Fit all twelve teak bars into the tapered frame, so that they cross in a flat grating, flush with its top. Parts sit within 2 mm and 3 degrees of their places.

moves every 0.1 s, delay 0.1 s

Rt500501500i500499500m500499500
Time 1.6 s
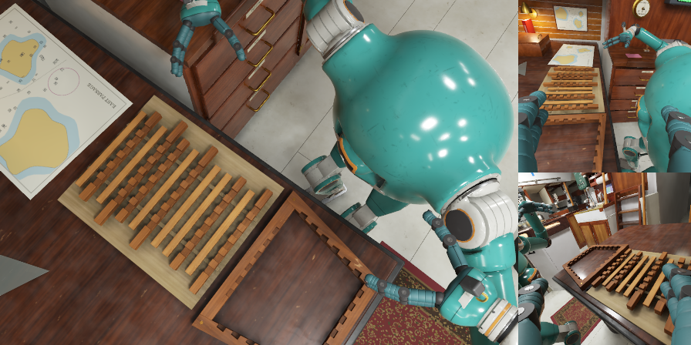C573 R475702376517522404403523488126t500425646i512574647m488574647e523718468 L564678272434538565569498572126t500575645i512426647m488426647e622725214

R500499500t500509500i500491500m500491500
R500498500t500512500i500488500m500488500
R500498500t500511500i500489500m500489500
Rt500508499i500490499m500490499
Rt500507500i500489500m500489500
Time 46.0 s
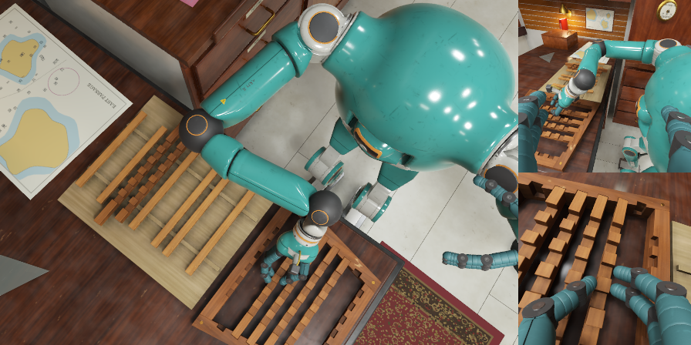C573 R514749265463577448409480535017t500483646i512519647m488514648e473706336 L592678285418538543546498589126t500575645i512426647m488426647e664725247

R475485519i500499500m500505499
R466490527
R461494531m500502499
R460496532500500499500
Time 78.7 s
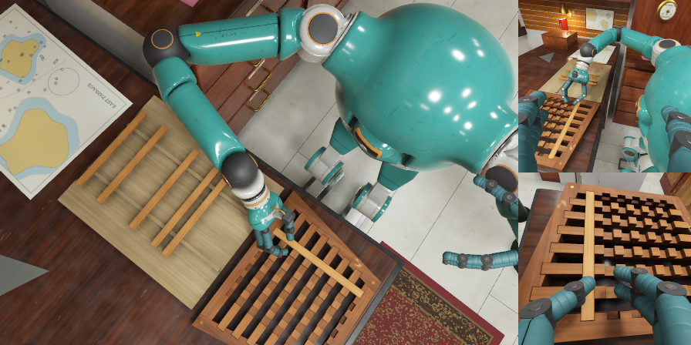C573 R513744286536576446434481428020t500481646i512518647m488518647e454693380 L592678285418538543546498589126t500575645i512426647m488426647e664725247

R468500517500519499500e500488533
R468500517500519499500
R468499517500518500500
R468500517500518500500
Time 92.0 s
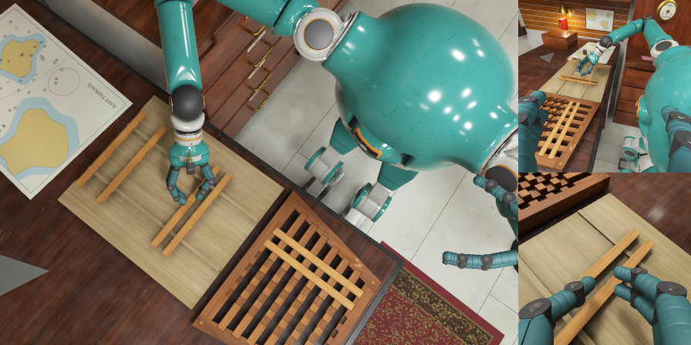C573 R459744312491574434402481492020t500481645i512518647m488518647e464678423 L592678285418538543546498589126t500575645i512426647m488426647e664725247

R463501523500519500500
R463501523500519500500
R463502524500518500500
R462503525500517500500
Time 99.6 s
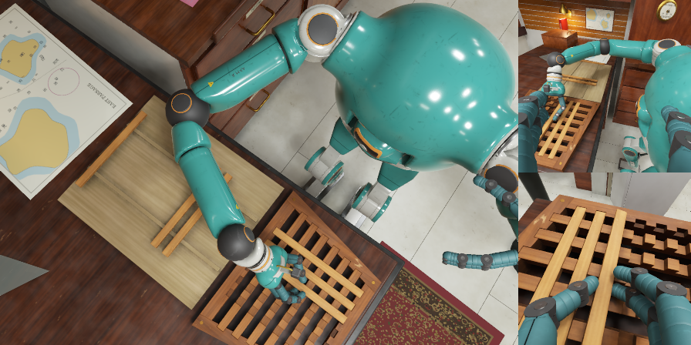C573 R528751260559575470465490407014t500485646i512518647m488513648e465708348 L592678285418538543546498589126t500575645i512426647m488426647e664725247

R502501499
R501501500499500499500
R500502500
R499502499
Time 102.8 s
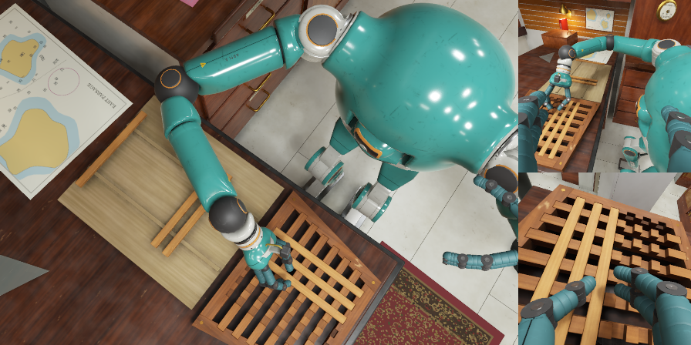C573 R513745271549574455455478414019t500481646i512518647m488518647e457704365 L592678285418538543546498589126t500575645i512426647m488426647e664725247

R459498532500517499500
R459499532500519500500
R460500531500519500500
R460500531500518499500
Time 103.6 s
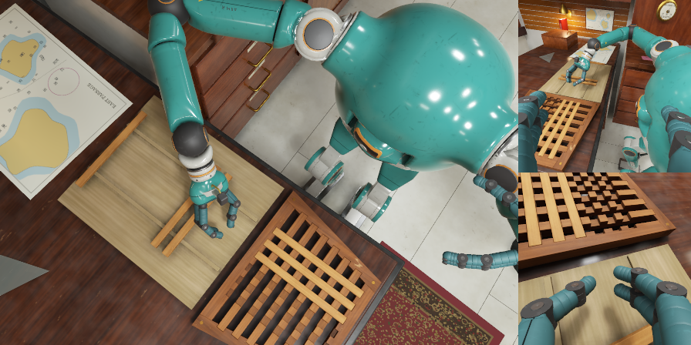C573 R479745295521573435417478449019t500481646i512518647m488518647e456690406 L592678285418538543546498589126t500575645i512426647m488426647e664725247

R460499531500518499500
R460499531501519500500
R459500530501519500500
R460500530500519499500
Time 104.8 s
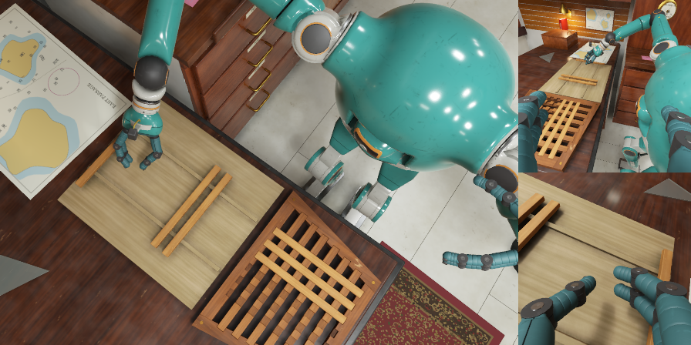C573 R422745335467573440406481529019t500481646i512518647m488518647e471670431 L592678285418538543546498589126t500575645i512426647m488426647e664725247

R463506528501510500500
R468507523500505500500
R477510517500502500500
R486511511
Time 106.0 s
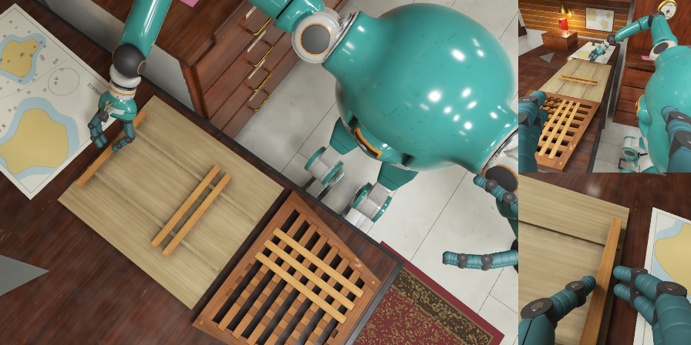C573 R409754344463574443408481535019t500481646i512518647m488518647e469673430 L592678285418538543546498589126t500575645i512426647m488426647e664725247

R500508499
R500505500
R500503500
hold
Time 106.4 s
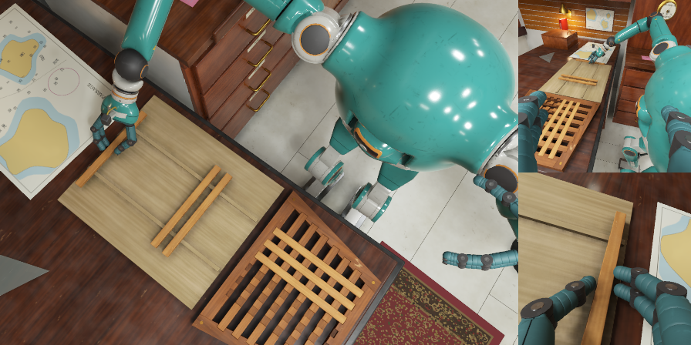C573 R409756344463573443408481535019t500481646i512518647m488518647e469674429 L592678285418538543546498589126t500575645i512426647m488426647e664725247

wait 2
Rt500503500m500496500
hold
Rm500495500
Rm500495500
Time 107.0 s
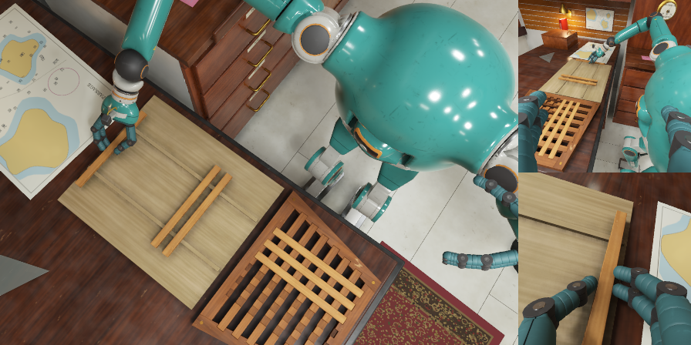C573 R409756344463573443408481535016t500484646i512518647m488515647e469674429 L592678285418538543546498589126t500575645i512426647m488426647e664725247

Rt500501499m500495499
Rt500502499m500494499
Rt500503498m500493498
Rt500504498m500492497
Rt500505498
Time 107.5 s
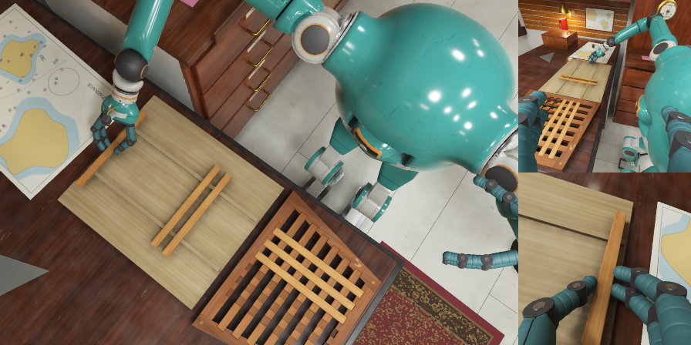C573 R409755344463573443408481535015t500483646i512518647m488513647e469674429 L592678285418538543546498589126t500575645i512426647m488426647e664725247

hold
hold
R500492500
R501484499
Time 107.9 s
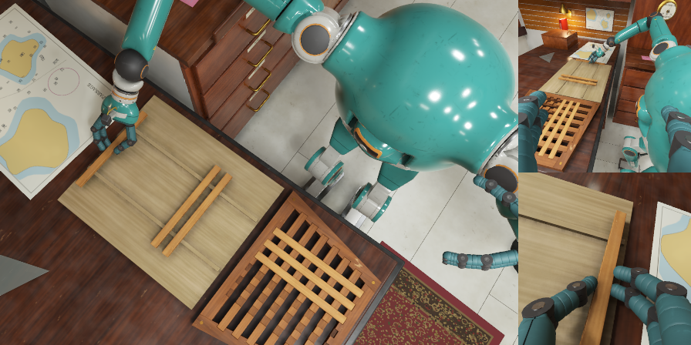C573 R409754344463574443408481536014t500483645i512518647m488512647e469673430 L592678285418538543546498589126t500575645i512426647m488426647e664725247

R508479493499499500500
R517480485499498500500
R527485477500494499500
R535492470501490499500
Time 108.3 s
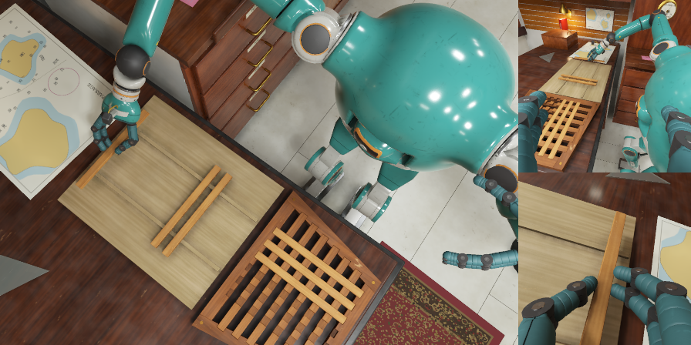C573 R418746337467574441406482530014t500483645i512518647m488512647e471670431 L592678285418538543546498589126t500575645i512426647m488426647e664725247

R538496467500486499500
R537498468500484498500
R537499469501482498500
R537500468501482498500
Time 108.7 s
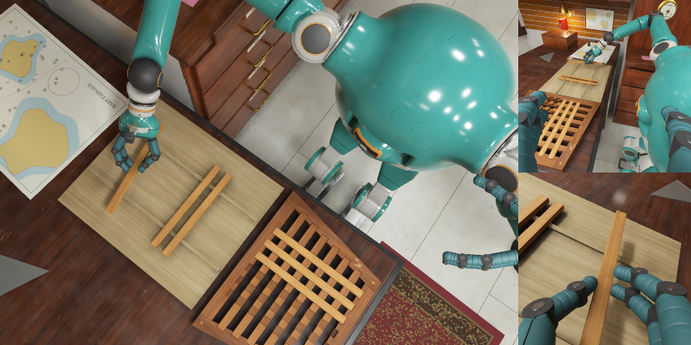C573 R433745325481575436402483509014t500483645i512518647m488512647e468673428 L592678285418538543546498589126t500575645i512426647m488426647e664725247

R537500468500482498500
R536500468500482498500
R536500468500482499500
R537500468500482499500e486516476
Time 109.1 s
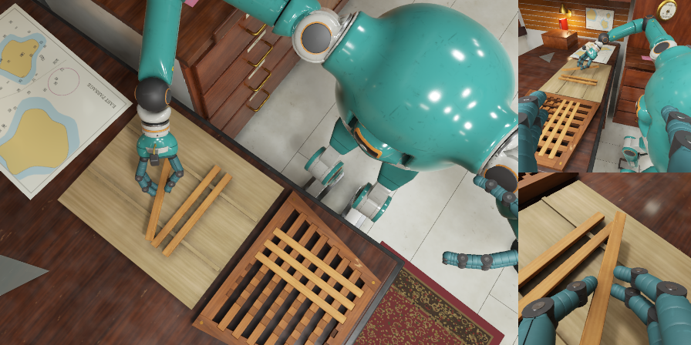C573 R449745311500575434403485482014t500483645i512518647m488512647e462680421 L592678285418538543546498589126t500575645i512426647m488426647e664725247

R537501469500482498500e486516473
R536500468500482498500e487516471
R536501468501482498500
R537500467501482498500
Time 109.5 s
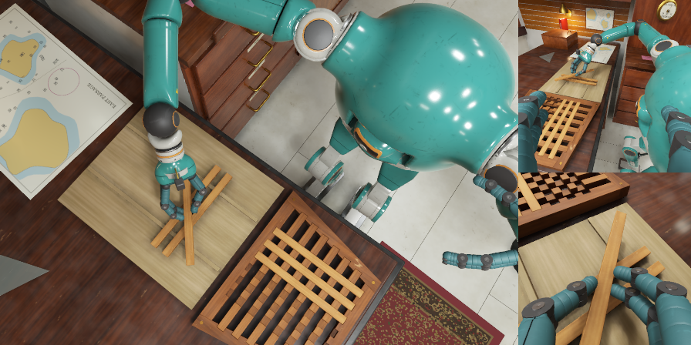C573 R468745296522576439412488453014t500483645i512518647m488512647e457688408 L592678285418538543546498589126t500575645i512426647m488426647e664725247

R536499467500482499500
R537501468500482499500
R536500468500482498500
R536500468501482498500
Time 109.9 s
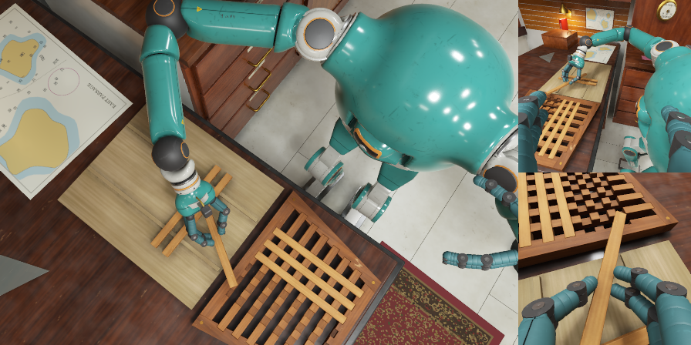C573 R485745283540575448428490431014t500483645i512518647m488512647e453696391 L592678285418538543546498589126t500575645i512426647m488426647e664725247

R537500467501482499500
R537500467500482499500e506512449
R537501467500482498500e510511448
R537502467500483499500e513510449
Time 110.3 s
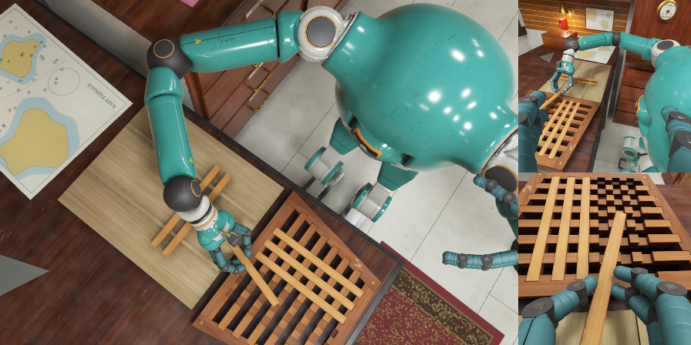C573 R499745271553575459446492416014t500484645i512518647m488512647e456702369 L592678285418538543546498589126t500575645i512426647m488426647e664725247

R538504467501485499500e517510449
R537501467500488499500
R534503471500492500500
R529505476500496500500
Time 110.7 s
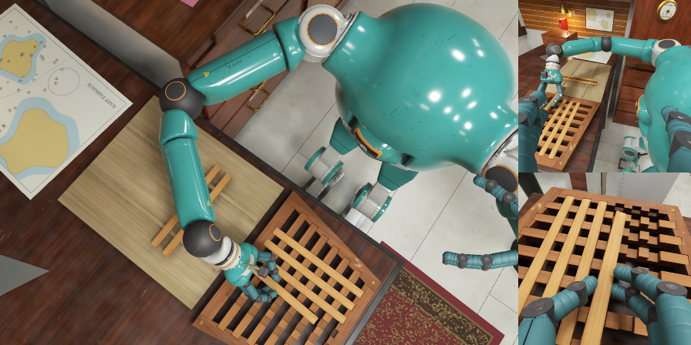C573 R517746256560575471464494407014t500484645i512518647m488512647e464706348 L592678285418538543546498589126t500575645i512426647m488426647e664725247

R521506482
R513507489
R506505495
hold
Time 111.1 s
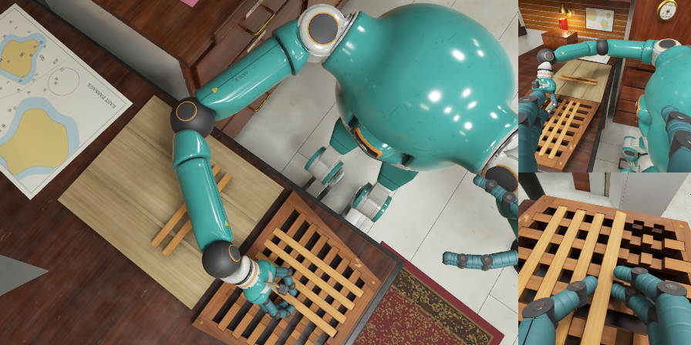C573 R522749252560574472464493407014t500484645i512518647m488512647e468708342 L592678285418538543546498589126t500575645i512426647m488426647e664725247

R500500500
hold
R500500500
R500502500502499499500
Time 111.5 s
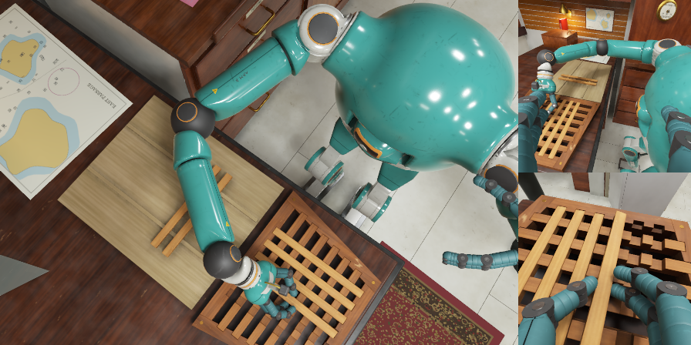C573 R523749252560574471464493407014t500484645i512518647m488512647e468708342 L592678285418538543546498589126t500575645i512426647m488426647e664725247

R501504500504499499500
R501504500
R500503500
R500503500
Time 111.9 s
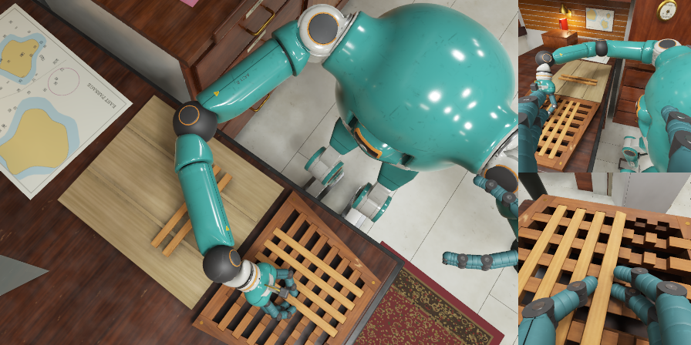C573 R523750252561575475465497406014t500484645i512518647m488512647e470708341 L592678285418538543546498589126t500575645i512426647m488426647e664725247

R501501499
R501501499499500499500
R500502500
R499502500
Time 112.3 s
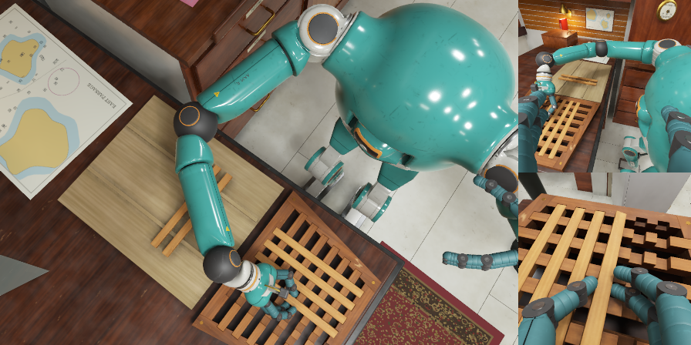C573 R523751252562574474465497406014t500484645i512518647m488512647e470709341 L592678285418538543546498589126t500575645i512426647m488426647e664725247

R499500498
R499500499499500500500
R500500500498500501500
R500501500496500502500
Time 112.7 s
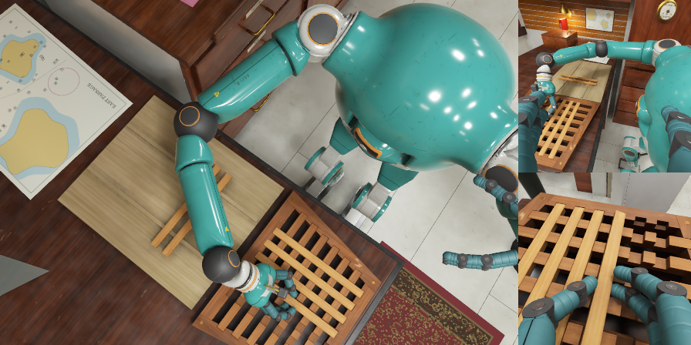C573 R523751252562574473465495407014t500484645i512518647m488512647e470709341 L592678285418538543546498589126t500575645i512426647m488426647e664725247

R500501501495500504500
R500501502494500505500
R501500502494500504500
hold
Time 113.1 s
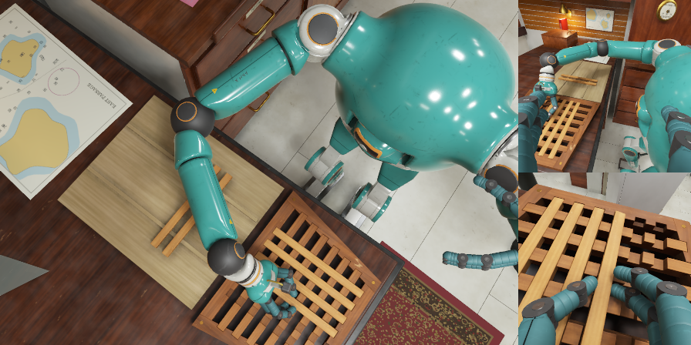C573 R523752252557575466465484407014t500484645i512518647m488512647e467709344 L592678285418538543546498589126t500575645i512426647m488426647e664725247

R500500500499500501500
hold
hold
R500497500
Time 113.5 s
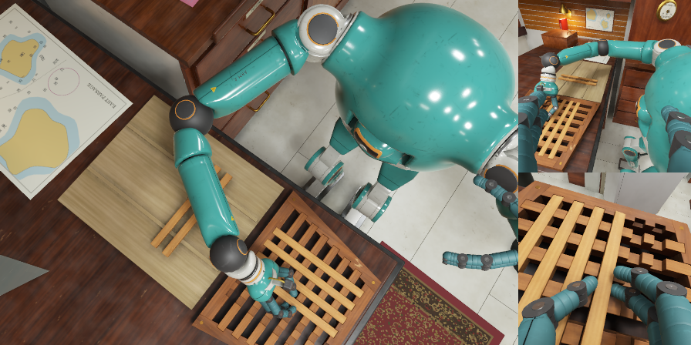C573 R523752252557575466466484408014t500484645i512518647m488512647e467709344 L592678285418538543546498589126t500575645i512426647m488426647e664725247

R500493500
R500492500
R500494500501500499500
R499497501502500497500
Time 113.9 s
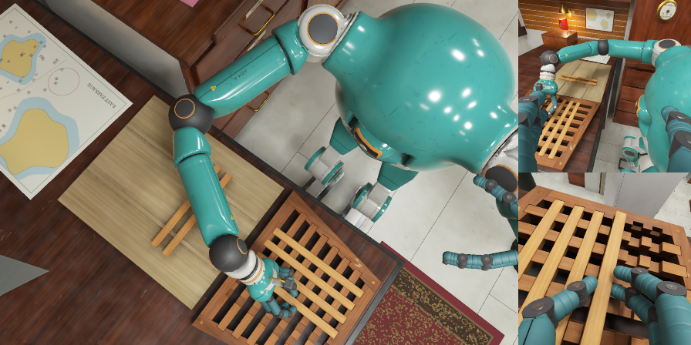C573 R523749252557575466465485407014t500484645i512518647m488512647e467708344 L592678285418538543546498589126t500575645i512426647m488426647e664725247

R499498501503500496500
R499499501503500497500
hold
hold
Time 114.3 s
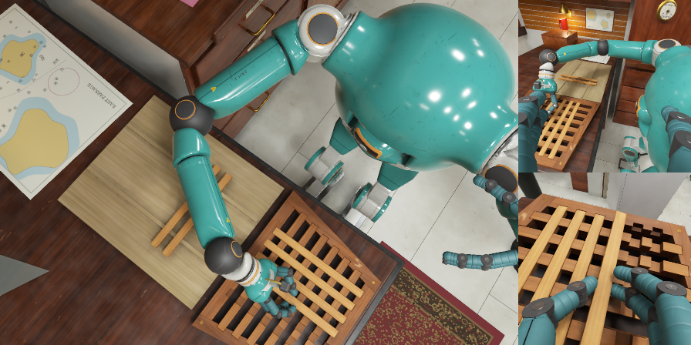C573 R523748253560574469465489407014t500484645i512518647m488512647e468708344 L592678285418538543546498589126t500575645i512426647m488426647e664725247

hold
hold
R499504499502500496500
R499506499504500492500
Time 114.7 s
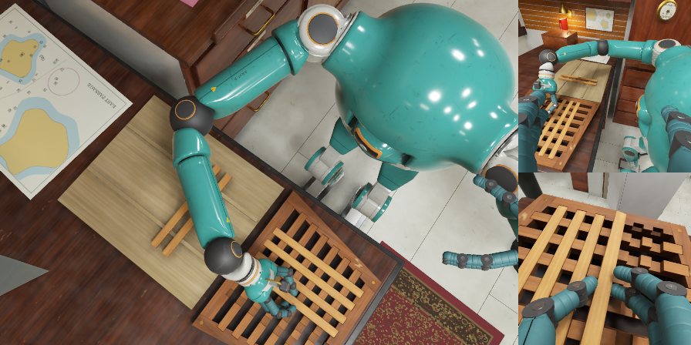C573 R523749253562573470465491407014t500484645i512518647m488512647e468709344 L592678285418538543546498589126t500575645i512426647m488426647e664725247

R499507499503500494500
R500504500
R501502500e500498500
R502501499e500497500
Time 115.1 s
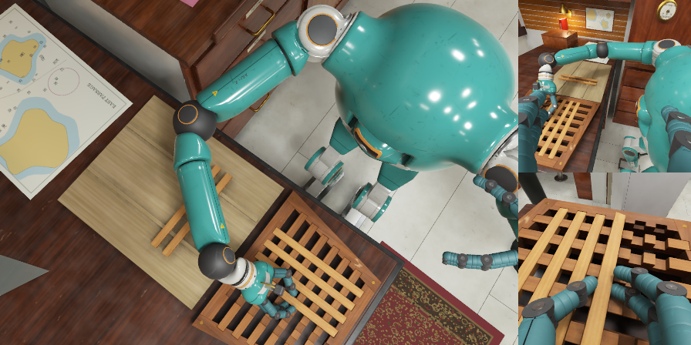C573 R523751252566570472465495407014t500484645i512518647m488512647e469711343 L592678285418538543546498589126t500575645i512426647m488426647e664725247

R501501499499500499500
R499503500
R498502499
R498501498
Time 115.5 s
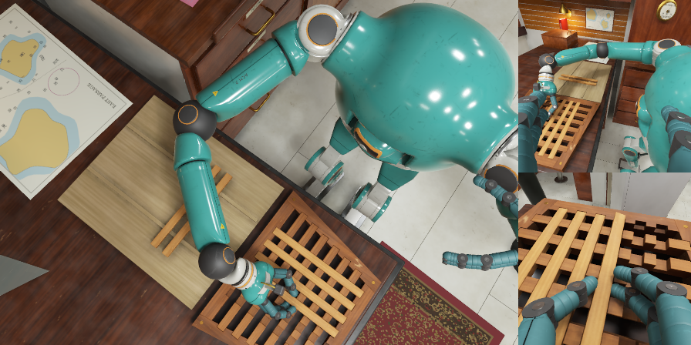C573 R523751252566569471465495407014t500484645i512518647m488512647e469712343 L592678285418538543546498589126t500575645i512426647m488426647e664725247

R499500499499500500500
R499500500498500501500
R499500500496500503500
R500500501495500504500
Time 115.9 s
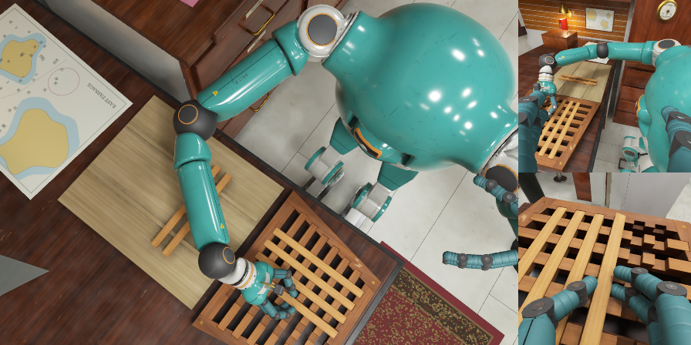C573 R523751252564570468465490407015t500483646i512518647m488512647e468712344 L592678285418538543546498589126t500575645i512426647m488426647e664725247

R501501501494500504500
R501501501494500504500
R500500501496500503500
hold
